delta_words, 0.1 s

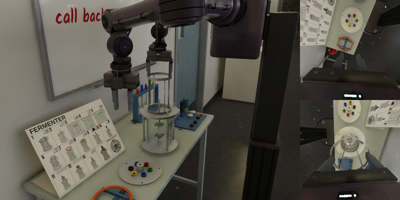R 41 295 1160, -1 100 0, -95 -1 32, 98. L -97 308 780, 0 100 0, 97 0 -25, 40. Base. Camera 691, -1 34 94, 100 2 0

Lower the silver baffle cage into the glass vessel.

R left 1 down 23 tipaway 0 open 3 L left 1 B500500500
